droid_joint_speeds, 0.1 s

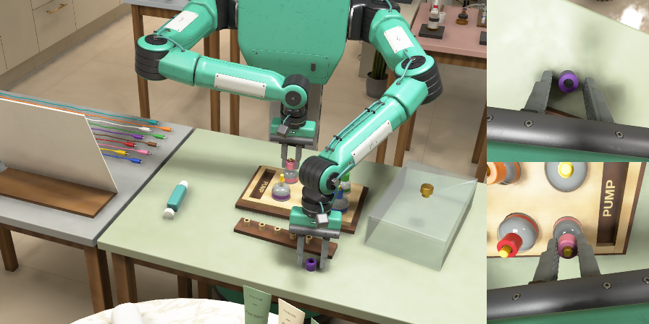R joints 90 11 -97 100 -92 83 -91, 495 62 81, 1 0 -100, 2 -100 0, 23. L joints 91 17 -113 56 95 -62 41, 801 157 21, 21 1 -98, 2 -100 0, 40. Torso joints 602. Base. Camera 1887 215 959, -83 -17 -53, -21 98 1

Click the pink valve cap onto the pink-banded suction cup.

[-0.08, -0.01, -0.06, -0.03, -0.08, -0.06, -0.01, 0.91, 0.00, 0.00, 0.00, 0.00, 0.00, 0.00, 0.00, 0.64, 0.000, 0.000, 0.000, 0.00]
